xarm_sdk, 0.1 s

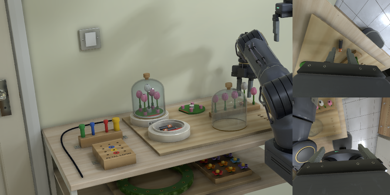R 377 -8 342, 0 0 -100, 0 -100 0, 110. L 643 51 57, -11 13 -98, -79 -62 0, 36. Base. Camera -1097 894 673, 93 -22 -30, -25 -97 -7
right.set_servo_cartesian([377.2, -7.8, 341.8, 179.9, 0.0, 0.0])
right.set_gripper_position(850)
left.set_servo_cartesian([643.1, 51.0, 56.6, 179.8, 10.0, -52.0])
left.set_gripper_position(277)
base.move(0.0, 0.0, 0.0)

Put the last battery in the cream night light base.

left.set_servo_cartesian([645.0, 52.3, 47.8, 179.8, 10.0, -52.0])
base.move(-0.2, 0.1, 0.0)
